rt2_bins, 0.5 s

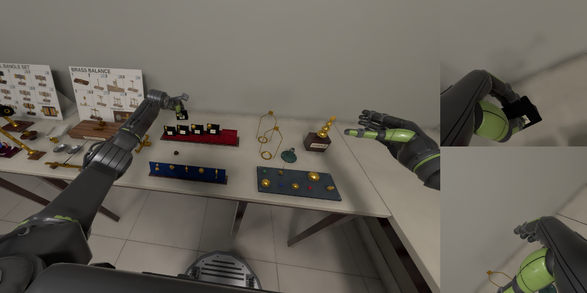R 452 -322 310, 68 70 -20, 72 -70 0, 96, tips 15 -12 123, 21 106 124, 4 106 125, -13 107 122, -28 104 102. L 750 291 90, 22 -12 -97, -97 -17 -19, 8, tips 15 -33 124, 24 -56 125, 6 -57 125, -10 -42 57, -22 -41 52. Base. Camera 103 8 552, 68 8 -73, 11 -99 0

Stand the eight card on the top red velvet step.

0 128 128 128 128 128 128 0 128 128 128 128 128 128 128 128 128 128 128 128 128 128 128 110 82 186 129 130 120 255 128 128 128 128 128 128 128 128 128 127 127 128 128 127 127 128 128 128
